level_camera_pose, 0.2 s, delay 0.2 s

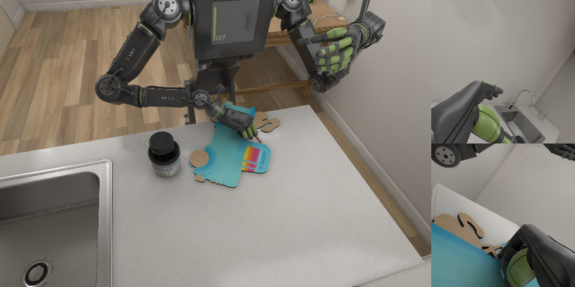R 150 651 547, 46 86 -20, 79 -50 -34, 0, tips 21 44 80, 17 47 124, 6 44 75, -10 40 66, -22 39 60. L 236 292 523, -97 20 -12, -7 26 96, 96, tips 15 12 123, 21 -106 124, 4 -106 125, -13 -107 122, -28 -104 102. Camera 662, 3 78 62, 100 -4 0
R538663387546586480579450466000t500500500i500500500m500500500r500500500l500500500 L559573381403520488493526596096t500500500i500500500m500500500r500500500l500500500

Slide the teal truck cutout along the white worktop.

R535663402549586490585449483000i501498499r501499501l500499500
